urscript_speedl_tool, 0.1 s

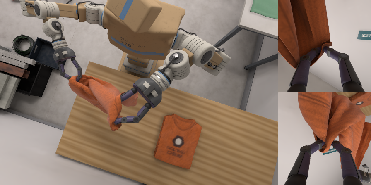R -302 714 132, 28 34 -90, 96 0 30, 2, tips 0 -4 146, 0 14 148. L -59 445 -31, -75 0 -67, 67 0 -75, 0, tips 0 3 146, 0 -10 148. Base. Camera 1216, 0 99 10, 100 0 0

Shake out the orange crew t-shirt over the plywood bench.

speedl(in_tool([-0.088, 0.001, -0.034, 0.00, 0.00, 0.00]), a=5) # right
rq_move(255) # right
set_thumb([0.000, 0.000, 0.000]) # right
set_index([0.000, 0.000, 0.000]) # right
speedl(in_tool([-0.090, 0.001, 0.002, 0.00, 0.00, 0.00]), a=5) # left
rq_move(255) # left
set_thumb([0.000, 0.000, 0.000]) # left
set_index([0.000, 0.000, 0.000]) # left
set_base([0.000, 0.000, 0.00])
